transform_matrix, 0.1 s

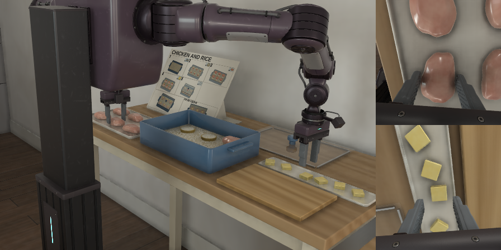R 470 -393 62, 0 0 -100, -100 8 0, 44. L 322 400 26, 1 0 -100, 98 -18 1, 54. Base. Camera -621 -1003 560, 66 68 -31, 73 -69 2
right matrix: -0.080 -0.997 0.000 0.470 -0.997 0.080 0.000 -0.393 0.000 0.000 -1.000 0.062; gripper: 0.044
left matrix: 0.179 0.984 0.006 0.322 0.984 -0.179 0.001 0.400 0.002 0.006 -1.000 0.026; gripper: 0.054
base: 0.000 0.000 0.000

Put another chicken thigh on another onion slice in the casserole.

right matrix: -0.080 -0.997 0.000 0.470 -0.997 0.080 0.001 -0.393 -0.001 0.000 -1.000 0.062
left matrix: 0.179 0.984 0.005 0.322 0.984 -0.179 0.001 0.400 0.002 0.005 -1.000 0.040; gripper: 0.050
